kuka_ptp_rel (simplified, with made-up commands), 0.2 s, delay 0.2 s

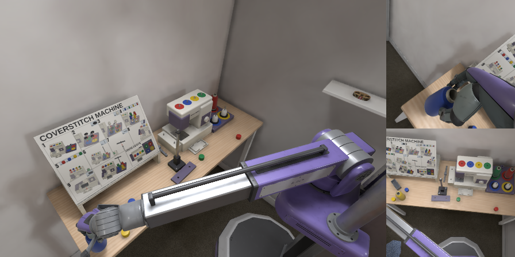R joints -54 82 292 -29 -57 54, 609 655 128, 0 0 -100, 98 18 0, 46, tips 15 15 122, 24 76 123, 6 76 122, -8 30 74, -17 31 65. Torso joints 694. Base. Camera 203 705 921, 41 -63 -66, -79 -61 8

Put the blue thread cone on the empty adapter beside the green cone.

PTP_REL {A1 2.19, A2 2.20, A3 -29.4, A4 1.60, A5 -0.99, A6 -3.42}
GRIP(31.1)
SET_ring({ring_x 0.1, ring_y -0.7, ring_z -2.2})
SET_little({little_x 0.2, little_y 0.2, little_z -1.4})
